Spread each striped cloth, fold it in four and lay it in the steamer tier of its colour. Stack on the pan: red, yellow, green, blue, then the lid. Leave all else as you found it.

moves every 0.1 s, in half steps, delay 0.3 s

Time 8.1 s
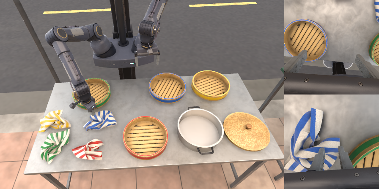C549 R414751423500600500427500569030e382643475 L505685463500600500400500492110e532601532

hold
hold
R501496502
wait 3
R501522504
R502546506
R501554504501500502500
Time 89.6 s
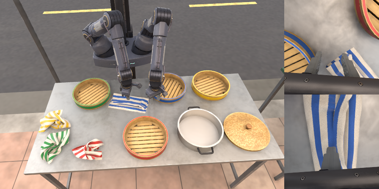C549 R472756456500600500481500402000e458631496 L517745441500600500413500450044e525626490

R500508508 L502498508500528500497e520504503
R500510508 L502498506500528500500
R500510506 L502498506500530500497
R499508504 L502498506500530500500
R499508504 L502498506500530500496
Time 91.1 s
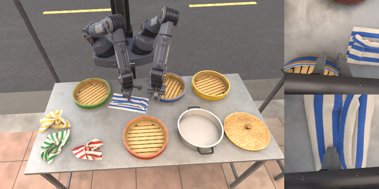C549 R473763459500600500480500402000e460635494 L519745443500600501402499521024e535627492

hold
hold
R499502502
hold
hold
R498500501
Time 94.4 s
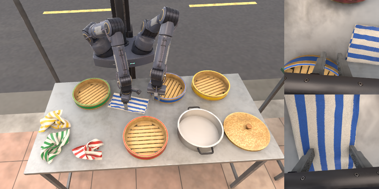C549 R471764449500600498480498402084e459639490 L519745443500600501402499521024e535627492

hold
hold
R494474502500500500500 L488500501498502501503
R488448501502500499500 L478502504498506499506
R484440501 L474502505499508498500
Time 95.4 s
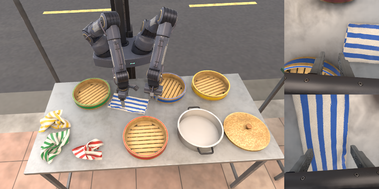C549 R465750448500600500483500401084e452628493 L513746444500600500403500525030e532627491

R430458495500474500500 L471512502
R424460495500476500496 L471512500
R418462497500476500500 L473512501
R412464497500474500497 L473514501
R407466496501474502500 L475516501
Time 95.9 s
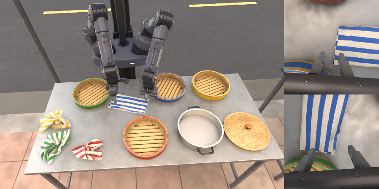C549 R448739446501600499507499400070e437618494 L505750444500600500403500525030e526629488

R407468494501476502496 L478516502
R407468494500476500500 L480516502
R411472495500476500497 L484514501
R413474496500474500500 L490516501
R418476497501474502493 L494514500
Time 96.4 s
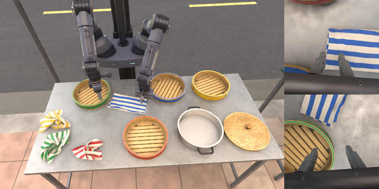C549 R423730445501600500531499405063e418611496 L499754444500600500403500525030e521632485

R424478495501474502500 L496514501
R426480495500472500494 L499516502
R424482495498470501500 L501518502
R424484497498470501493 L501518502
R426484495500470500500 L502518501
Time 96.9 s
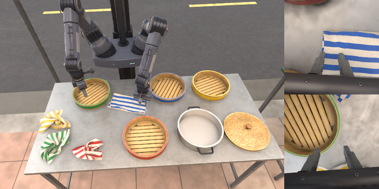C549 R401723443501600500554500416047e402610499 L497759444500600500403500525030e519636482

R432488495500472500500 L502516501
R458492498501482502500
L501502502
hold
hold
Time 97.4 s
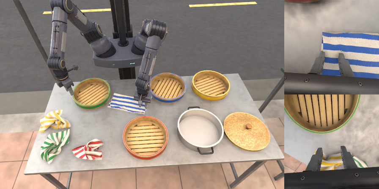C549 R383720441501600500573499432040e392610501 L497763444500600500403500525030e519639481

hold
hold
hold
R502498501
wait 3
L501500502
L501504502
L501506502
L502504501
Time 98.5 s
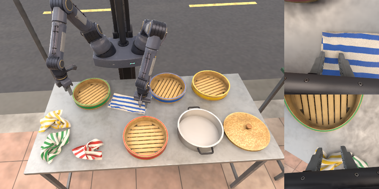C549 R383720441500600500574500432040e393610501 L497763444500600500403500525030e519639481

L501504502
L501506502
hold
L501506502500502500500
hold
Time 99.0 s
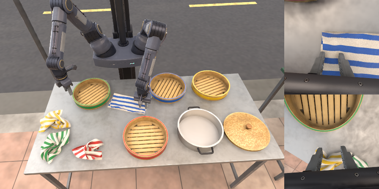C549 R383720441500600500574500432040e393610501 L497764444500600500403500525030e518639480

hold
hold
L501504502500500500500
L501504502500500500494
hold
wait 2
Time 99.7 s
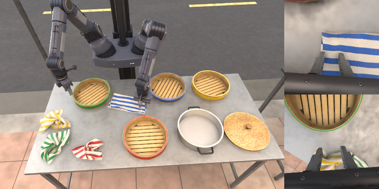C549 R383720441500600500574500432040e393611501 L497764444501600500403501526030e518639480

hold
hold
L501504504500500500494
hold
L501504504500500500497
hold
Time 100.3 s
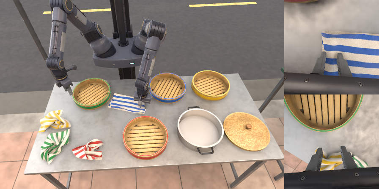C549 R383720441500600500574500432040e393610501 L497764443501600500403501526019e518639480

L501506504500500500496
hold
hold
L499504504
L499504504501500502496
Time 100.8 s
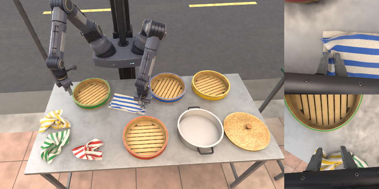C549 R383720441500600500574500432040e393610501 L497764443501600499403501526013e518639480

hold
L501504502500500500497
hold
L501506504500500500505
hold
L501504504500500500495
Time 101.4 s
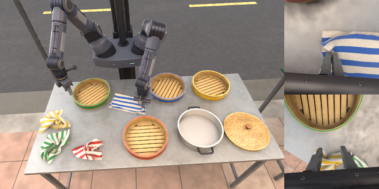C549 R383720441500600500574500432040e393610501 L497764443501600499403501526003e518639480

hold
hold
L501504502
hold
hold
hold
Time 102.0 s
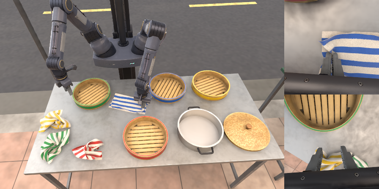C549 R383720441500600500574500432040e393610501 L497764444501600499403501526002e518639480

L501506502
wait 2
L497490503
L491478505501500502500
L489472505
R501498504 L489470505
L489468505502500501500
L491470505
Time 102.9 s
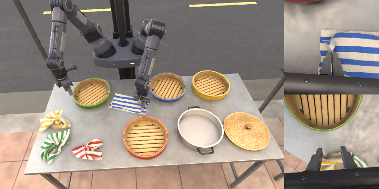C549 R383720441500600500574500432040e393610501 L496761444500600499403500526002e518637482

L497482503
L499494502
hold
hold
hold
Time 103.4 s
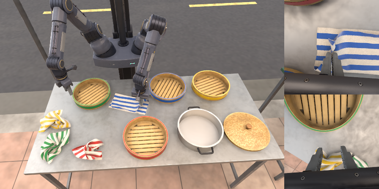C549 R383720441500600500574500432040e393610501 L494755444500600501403499526002e518633484

hold
hold
L501500504
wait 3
L498514501
L494528502
L493532504498500501500
L494524502
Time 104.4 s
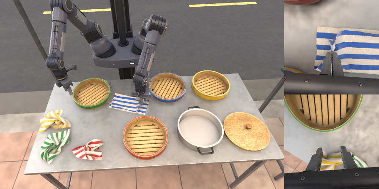C549 R383720441500600500574500432040e393610501 L494756445500600501403499526002e518634483

L497516503
L499510502499500498510
hold
L501504502500500500500
hold
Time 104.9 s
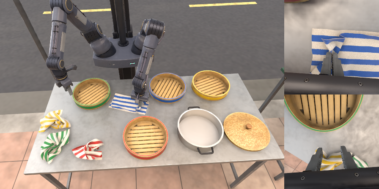C549 R383720441500600500574500432040e393610501 L492762445500600500403500526002e515638481

L501500502500500500512
L501496502
L501494502500500500505
L502490501
L506488500498500501506
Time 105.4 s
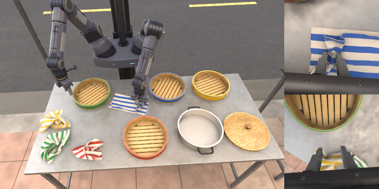C549 R383720441500600500574500432040e393610501 L492763445500600500403500526024e515638481

L512486499
L515486500500500500500
hold
L502496501
hold
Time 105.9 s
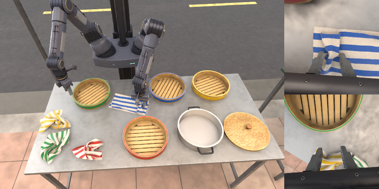C549 R383720441500600500574500432040e393610501 L494760444500600499403500526036e517636482

hold
L507500502500500500506
L511500501500500500512
L511500501
L509500502
L505506503
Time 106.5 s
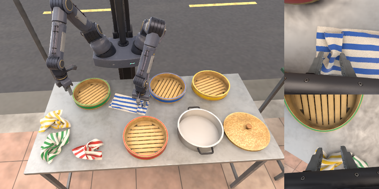C549 R383720441500600500574500432040e393610501 L495760444500600500403500526036e518636482

L501510502
L501516502
L501518502
L501512502
hold
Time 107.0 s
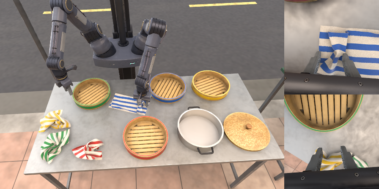C549 R383720441500600500574500432040e393610501 L496761444500600500403500526048e518637481

hold
hold
L501500502
L501502502
L501504502
L501504502
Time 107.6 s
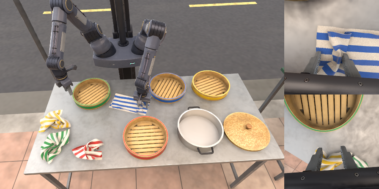C549 R383720441500600500574500432040e393610501 L496764444500600500403500526048e518639481

L501506502
hold
hold
hold
hold
L501504502502500499500
